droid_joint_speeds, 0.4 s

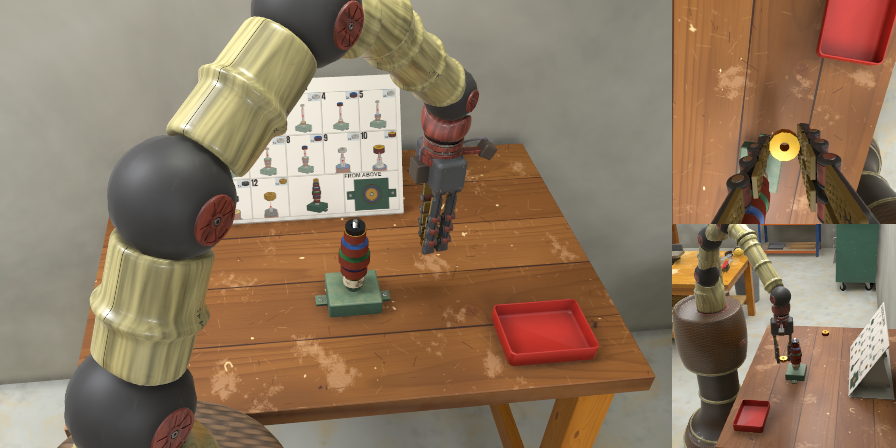R joints 29 25 26 80 0 50 -145, 585 -306 980, -1 1 -100, -90 -43 1, 31. Torso joints 256. Camera -368 -258 1783, 76 9 -64, 13 -99 1

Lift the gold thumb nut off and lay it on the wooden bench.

[0.06, 0.28, 0.12, -0.11, 0.02, -0.32, 0.64, 0.84, 0.000]
